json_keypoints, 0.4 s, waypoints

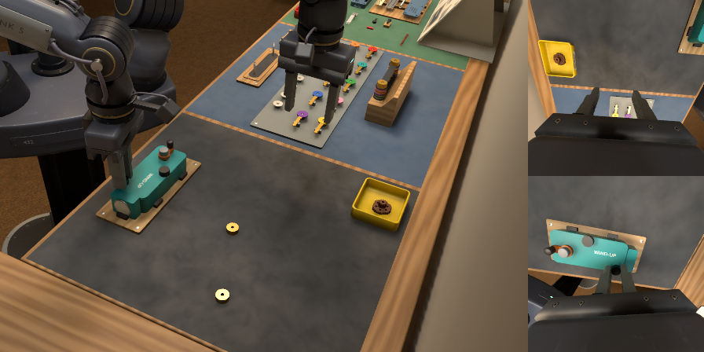R 434 56 58, 0 0 -100, 84 -54 0, 17. L 450 373 133, 0 0 -100, -74 -67 0, 60. Base. Camera 1118 -32 643, -68 34 -65, 39 92 7
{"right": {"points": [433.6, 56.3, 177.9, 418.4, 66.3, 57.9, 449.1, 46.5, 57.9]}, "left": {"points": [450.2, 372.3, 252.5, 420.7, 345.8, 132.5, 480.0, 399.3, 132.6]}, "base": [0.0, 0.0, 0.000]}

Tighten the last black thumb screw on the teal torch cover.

{"right": {"points": [432.8, 56.4, 177.3, 432.6, 71.4, 57.3, 432.8, 41.2, 57.3]}, "left": {"points": [450.1, 372.1, 252.5, 420.7, 345.7, 132.4, 480.0, 399.2, 132.7]}, "base": [-0.1, -0.1, 0.000]}
